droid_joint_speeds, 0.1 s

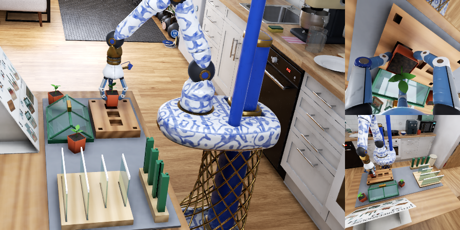R joints 1 18 -20 124 10 40 -118, 406 -110 968, -1 2 -100, -1 100 2, 53, tips 0 -33 146, 31 18 147, -30 17 147. Torso joints 576. Base. Camera 702 1729 1873, -27 -85 -46, -96 24 12

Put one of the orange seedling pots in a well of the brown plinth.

[0.06, 0.13, 0.05, 0.03, 0.08, -0.15, -0.08, 0.73, 0.000, 0.000, 0.000, 0.000, 0.000, 0.000, 0.000, 0.000, 0.000, 0.000, 0.000, 0.000, 0.00]
